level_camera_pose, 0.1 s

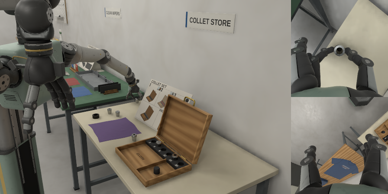R -242 261 607, 0 100 0, 28 0 96, 126, tips 0 -75 145, 23 74 147, 0 74 147, -23 74 147. L -74 747 2039, 21 90 38, 86 1 -50, 26, tips 0 23 144, 23 -85 141, 0 -21 146, -23 -86 142. Base. Camera 788, 0 34 94, 100 1 0
R440565402500600500528500596126t500500500i500500500m500500500r500500500 L482687760521590538586501450026t500500500i500500500m500500500r500500500 B500500500

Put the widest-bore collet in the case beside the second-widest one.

L481687760521590538586502450012t500485495i500506503m500522492r500502501
